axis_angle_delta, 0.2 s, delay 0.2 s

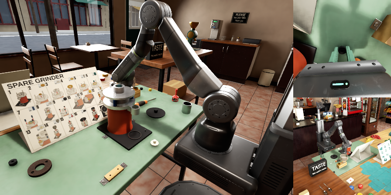R 591 -8 16, 0 0 -100, 51 -86 0, 25. Base. Camera -53 606 515, 56 -71 -43, -77 -64 5

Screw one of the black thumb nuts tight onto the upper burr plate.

position: -0.1 0.1 2.3; rotation: 0.00 0.03 1.00 4.2; gripper: 0.0
base: 0.0 0.0 0.0
